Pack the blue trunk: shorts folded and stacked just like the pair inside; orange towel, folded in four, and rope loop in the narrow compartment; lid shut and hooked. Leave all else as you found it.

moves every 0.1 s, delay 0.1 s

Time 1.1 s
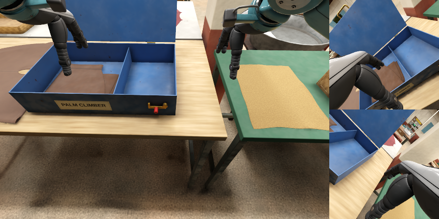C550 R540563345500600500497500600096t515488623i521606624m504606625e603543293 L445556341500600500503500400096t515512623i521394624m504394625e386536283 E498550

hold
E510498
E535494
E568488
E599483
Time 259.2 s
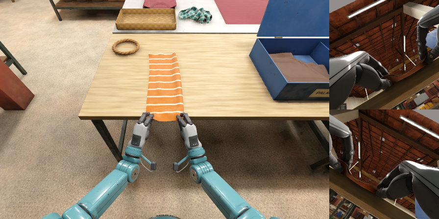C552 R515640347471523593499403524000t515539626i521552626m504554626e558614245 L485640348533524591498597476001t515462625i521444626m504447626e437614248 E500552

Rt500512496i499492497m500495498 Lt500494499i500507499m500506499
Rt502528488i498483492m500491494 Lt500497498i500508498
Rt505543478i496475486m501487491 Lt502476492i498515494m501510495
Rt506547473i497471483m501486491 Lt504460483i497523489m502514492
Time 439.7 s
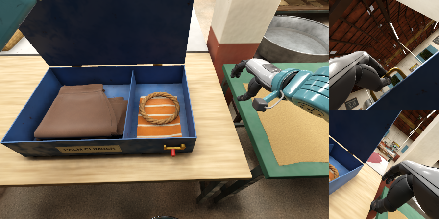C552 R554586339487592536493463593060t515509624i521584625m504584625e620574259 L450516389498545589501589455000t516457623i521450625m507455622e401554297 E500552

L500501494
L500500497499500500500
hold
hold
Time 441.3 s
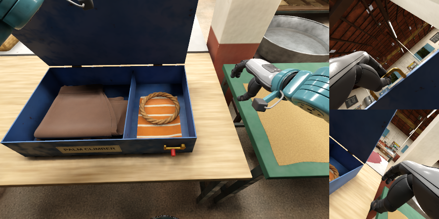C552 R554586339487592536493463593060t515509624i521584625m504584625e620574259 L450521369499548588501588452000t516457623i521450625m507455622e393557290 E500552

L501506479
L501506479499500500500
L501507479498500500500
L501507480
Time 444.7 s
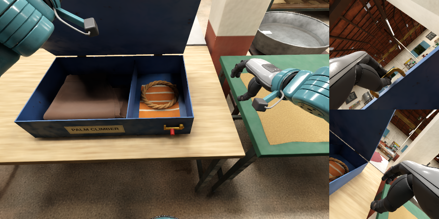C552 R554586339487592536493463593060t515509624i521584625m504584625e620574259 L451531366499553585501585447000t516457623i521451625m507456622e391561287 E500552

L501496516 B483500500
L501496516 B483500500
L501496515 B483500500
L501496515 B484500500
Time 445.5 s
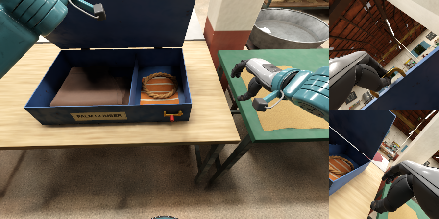C552 R554586339487592536493463593060t515509624i521584625m504584625e620574259 L451531380499553585501585447000t516457623i521451625m507456622e397561292 E500552

L502496513e505496505 B486500500
L502496512e506497505 B487500500
L502496512e506497505 B487500500
L502496511e506496505 B488500500
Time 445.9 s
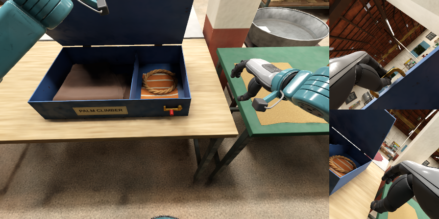C552 R554586339487592536493463593060t515509624i521584625m504584625e620574259 L451531387499553585501585447000t516457623i521451625m507456622e399560294 E500552

L502496510 B489500500
L502496509 B489500500
L502496508 B490500500
L502496506 B492500500
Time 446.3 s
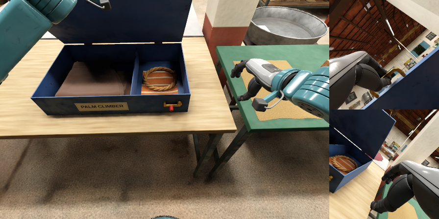C552 R554586339487592536493463593060t515509624i521584625m504584625e620574258 L451532392499553585501585447000t516457623i521451625m507456622e402559295 E500552

L502496506 B493500500
L502496505 B494500500
L502496503 B495500500
L502496502 B496500500
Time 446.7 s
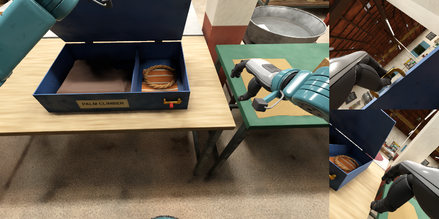C552 R554586339487592536493463593060t515509624i521584625m504584625e620574259 L451532395499553585501585447000t516457623i521451625m507456622e403559296 E500552

hold
L502496499
hold
hold
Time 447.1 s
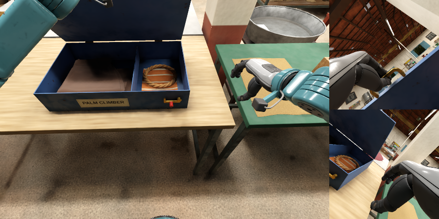C552 R554586339487592536493463593060t515509624i521584625m504584625e620574259 L451532396499553585501585447000t516457623i521451625m507456622e404559297 E500552

L501498498
L500499496
L501501494
L501502491
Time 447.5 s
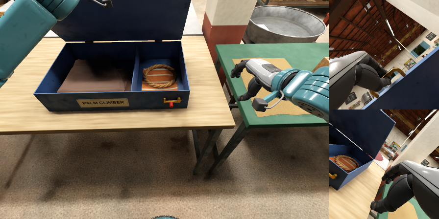C552 R554586339487592536493463593060t515509624i521584625m504584625e620574259 L451532396499553585501585447000t516457623i521451625m507456622e403559296 E500552

L501504489
L501505486
L501507485
L501508483
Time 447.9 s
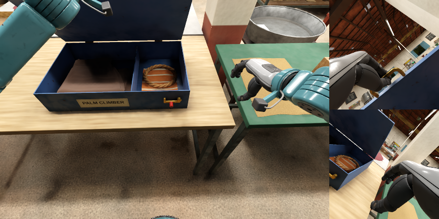C552 R554586339487592536493463593060t515509624i521584625m504584625e620574259 L451535391499553585501585447000t516457623i521451625m507456622e401561295 E500552

L501510481499500500500
L501511480
L501511481
L501511481499500501500
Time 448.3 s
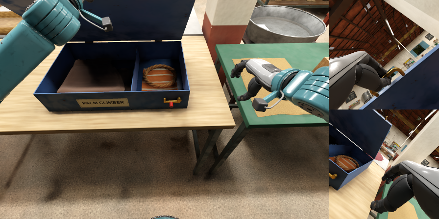C552 R554586339487592536493463593060t515509624i521584625m504584625e620574259 L451540385499553584501584447000t516457623i521451625m507456622e398565291 E500552

L501511481e492505491
L501511481e492505491
L501512481e493506491
L501512481499500500500e493507491
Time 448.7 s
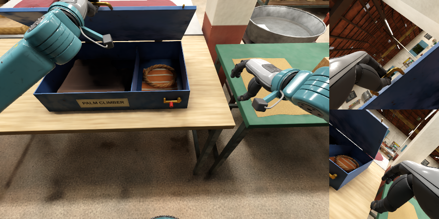C552 R554586339487592536493463593060t515509624i521584625m504584625e620574259 L451547378499554584501584446000t516457623i521451625m507456622e395569287 E500552

L501512482e494507491
L501512482e494507490
L501513482e495507490
L501513482e495507490
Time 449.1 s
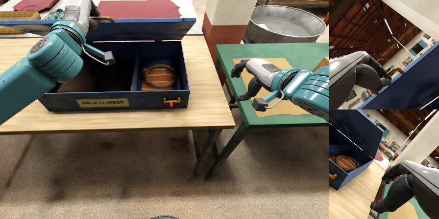C552 R554586339487592536493463593060t515509624i521584625m504584625e620574259 L451554372499555584501584445000t516457623i521451625m507456622e393573283 E500552

L501514483499500500500e495507490
L501514483e495507490
L501514483e496507490
L501515484e496507490
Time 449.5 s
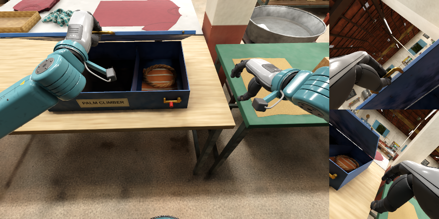C552 R554586339487592536493463593060t515509624i521584625m504584625e620574259 L451561367499555583501583445000t516457623i521451625m507456622e391576278 E500552

L501515484e496506490
L501516485499500500500i496529483
L501516485
L501516485
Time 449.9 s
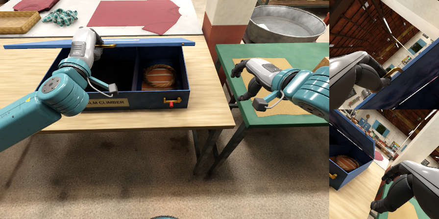C552 R554586339487592536493463593060t515509624i521584625m504584625e620574259 L451569362499556583502583444000t516457623i521451625m507456622e390579274 E500552

L501517486
L501517486499500501500
L501517487
L501518487i496530482
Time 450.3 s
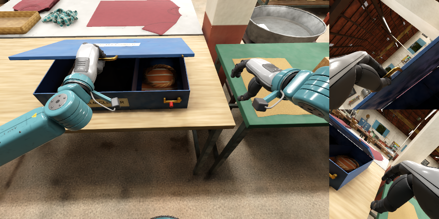C552 R554586339487592536493463593060t515509624i521584625m504584625e620574259 L451577359498556583501583444000t516458623i521451625m507456622e389583270 E500552

L501519487499500500500e497504490
L501519488
L501518489
L501520489
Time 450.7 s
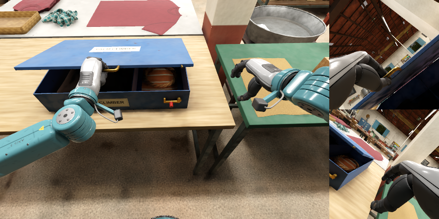C552 R554586339487592536493463593060t515509624i521584625m504584625e620574259 L451586356498557582502582443000t516458623i521451625m507456622e389586266 E500552

L501520489
L501521490499501500500
L501521490498501500500
L501521491
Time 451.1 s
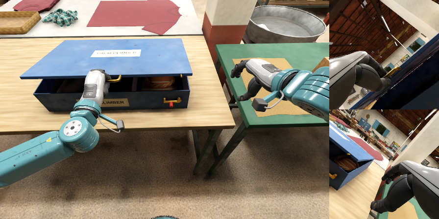C552 R554586339487592536493463593060t515509624i521584625m504584625e620574259 L451595354499557582502582443000t516458623i521451625m507456622e389589262 E500552

L501521492e501504495
L501520492499500501500e501503495
L500518493e501504495
L501516493e501504495
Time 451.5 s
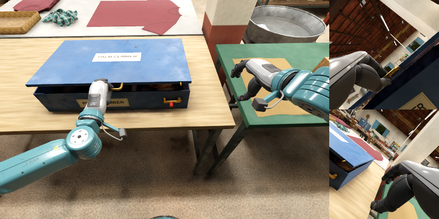C552 R554586339487592536493463593060t515509624i521584625m504584625e620574259 L451603353498558582501582442000t516458623i521451625m507456622e390591260 E500552

L501514493
L500510494
L500508494
hold
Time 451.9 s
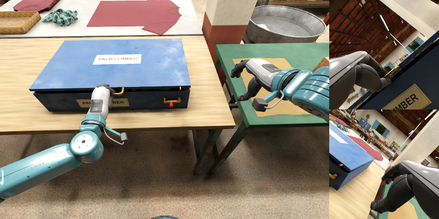C552 R554586339487592536493463593060t515509624i521584625m504584625e620574259 L451608352498558582501582442000t516458623i521451625m507456622e391592259 E500552

hold
hold
L501503495t506464479i496531481
L501505496
L500506496
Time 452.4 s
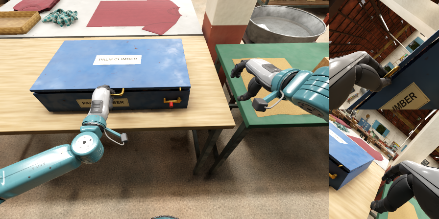C552 R554586339487592536493463593060t515509624i521584625m504584625e620574259 L451609352498558582501582442000t516458623i521451625m507456622e391593258 E500552

L500505496499500500500
L500505497
L500505497
L500504497
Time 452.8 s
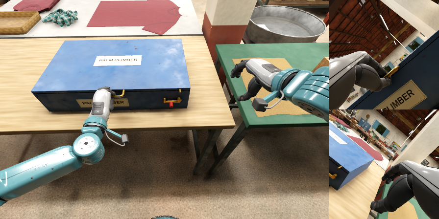C552 R554586339487592536493463593060t515509624i521584625m504584625e620574259 L451611353499558581502581442000t516458623i521451625m507456622e392593258 E500552

hold
hold
Rt500507500i500494500m500494500 L500504497t503480491i498516492m499503498
Rt500512500i500488500m500489500 L500503497t500501500i500501500m500501500
Rt500506500i500497500m500499500 L500502497i500499500m500499500
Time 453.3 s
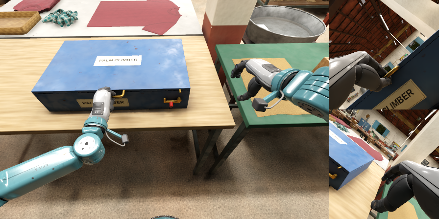C552 R554586339487592536493463593054t515512624i521581625m504581625e620574259 L451611353499558582502582442000t516458623i521450625m506456622e392594258 E500552

Rt501518498i500489499m500495499 L500501497t500502500m501498500
Rt500502500i500497500m500496500 L500501497t499501500i500500499m501497500
Rt500501500i500497500m500495500 L500501497t499502500i500498500m501496500
Rt500501500i500498500m500499500 L500501497t498509500i500488499m501489502
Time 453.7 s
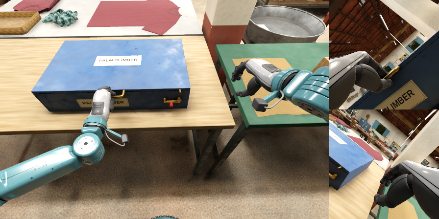C552 R554586339487592536493463593034t515524624i521572625m504575625e620574259 L451610352499558581502581442000t517461624i522448626m507453622e392593258 E500552

Rt501516497i500489498m500496499 L500500497t498515500i500483498m500484502
R497501499502500500500t500502500i500498500m500498500 L500499495t498513500i500488497m497485502
R492502499504500500500t500494501i500504501 L500498493t499505500i500493499m498490501
R487503498507500500500 L500495489t500499500i500499501m497496501
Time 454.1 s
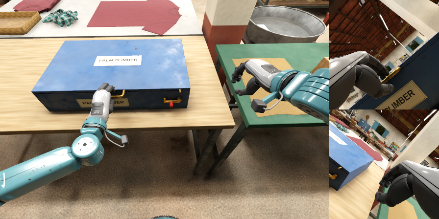C552 R553586339487591539493460592028t515527624i521569625m504572625e619576259 L452610350498558581501581442026t515475624i521434624m506435625e391593258 E500552

R483504497509501499500 L500492486
R479505496512501499500 L500490485
R476505497513501500500 L500489485499500500500e493494497
R474506497514501500500 L500487487498500500500
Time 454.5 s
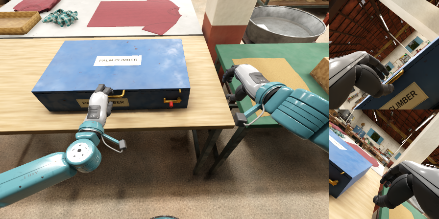C552 R546588338488585551493448585035t515522624i521572626m504572625e615582259 L452606345498559581501581441024t515473624i522434625m504434625e389592256 E500552

R473506497514502500500 L499486490497501500500
R473506497513502500500 L498486492496501500500
R473506497513502499500 L496486493495501500500
R473507497514503499500e471524493 L495485494494502500500
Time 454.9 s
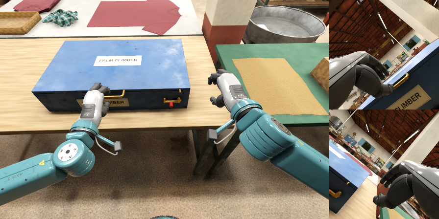C552 R535590338490574566495433574036t515522624i521572626m504572625e605594257 L451601341499563578501578437024t515473624i522434625m504434625e386589255 E500552

R472507497514503500500e471522493 L493485494494502500500
R471507498514503500500 L491484495494502500500
R471507498514503500500 L490485496494501500500
R471507498514503499500 L489484497495501500500
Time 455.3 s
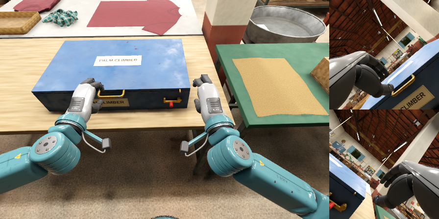C552 R523592337494560580498420560036t515522624i521572626m504572625e592604254 L448594338501569572499572431024t515473624i522434625m504434625e381583255 E500552

R471507498513502499500 L488484497495501500500
R473507498512502500500 L489485497495502500500
R477506498511502500500e479505502 L490487498495501500500
R482504499508502500500 L491490500496501500500
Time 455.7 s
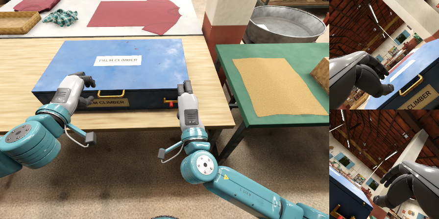C552 R511595337497544590499410544036t515522624i521572626m504572625e579610251 L443588337503574567497567426024t515473624i522434625m504434625e375575255 E500552

R488503500506501500500 L494493500
R494502500 L497496500499500500500
hold
R500499500
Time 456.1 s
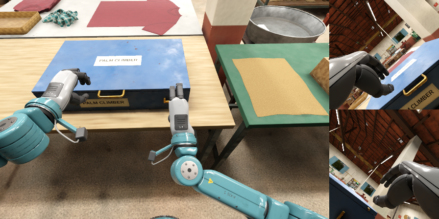C552 R507596337498537593500407537036t515522624i521572626m504572625e574611252 L441586337503577564497564424024t515473624i522434625m504434625e373570255 E500552

hold
hold
R500503500e498504495 L500503500
R500509500e493513487 L502509501500501500500e508530492
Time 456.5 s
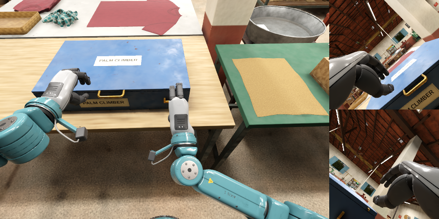C552 R507596337498537593499407537036t515522624i521572626m504572625e574611251 L441586337503576564497564424024t515473624i522434625m504434625e373570255 E500552

R500517501e489524482 L500520502499500500500e513550487
R500524501e488529481 L498531504498499500500e510546491
R500529501499500500500e489528483 L498537505497500500500e504533498
R500527500e492526487 L500536505497500500500e501526501
